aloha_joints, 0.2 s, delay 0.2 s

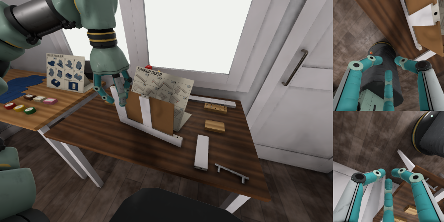R joints 124 79 -113 105 -123 122 76, 392 -478 177, 0 0 -100, 4 100 0, 17, tips 0 -17 147, 14 8 147, -14 8 147. L joints 128 51 -92 110 -109 136 3, 382 258 338, 0 1 -100, 99 -17 0, 32, tips 0 24 146, 21 -12 146, -20 -11 146. Torso joints 280. Base. Head 16 38. Camera 107 23 548, 75 22 -62, 28 -96 0
[2.231, 0.888, -1.601, 1.926, -1.899, 2.381, 0.050, 0.22, 0.000, 0.024, 0.146, 0.021, -0.012, 0.146, -0.020, -0.011, 0.146, 2.168, 1.375, -1.974, 1.839, -2.150, 2.124, 1.329, 0.12, 0.000, -0.017, 0.147, 0.014, 0.008, 0.147, -0.014, 0.008, 0.147, 0.280, 0.000, 0.000, 0.000, 0.286, 0.663]

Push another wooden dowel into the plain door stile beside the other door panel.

[2.230, 0.887, -1.603, 1.923, -1.900, 2.381, 0.048, 0.22, 0.000, 0.024, 0.146, 0.020, -0.012, 0.146, -0.020, -0.011, 0.146, 2.165, 1.373, -1.974, 1.836, -2.149, 2.122, 1.330, 0.12, 0.000, -0.017, 0.147, 0.014, 0.008, 0.147, -0.015, 0.008, 0.147, 0.280, 0.002, -0.002, 0.018, 0.286, 0.663]
